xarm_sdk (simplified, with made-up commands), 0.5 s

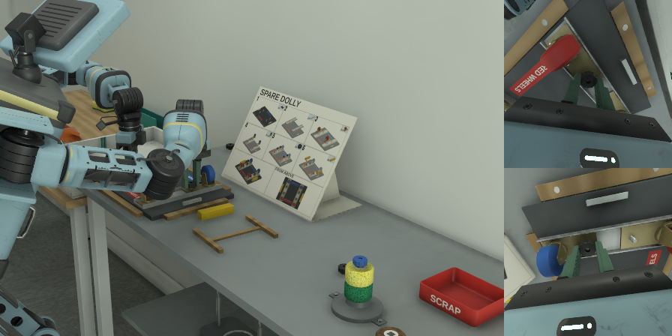R 535 38 46, -1 1 -100, -95 -31 1, 28. L 406 216 47, 0 0 -100, 55 83 0, 27. Base. Camera -17 -1820 809, 35 87 -35, 93 -37 0
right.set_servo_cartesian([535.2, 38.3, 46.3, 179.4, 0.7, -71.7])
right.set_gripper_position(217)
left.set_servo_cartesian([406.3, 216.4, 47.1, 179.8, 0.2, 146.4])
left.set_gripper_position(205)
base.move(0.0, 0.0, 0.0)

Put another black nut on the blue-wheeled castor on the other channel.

right.set_servo_cartesian([536.8, 37.6, 44.9, 179.3, -0.2, -96.8])
right.set_gripper_position(323)
left.set_servo_cartesian([405.3, 215.9, 45.8, 179.9, -0.1, 121.9])
left.set_gripper_position(323)
base.move(0.0, -0.1, 0.0)
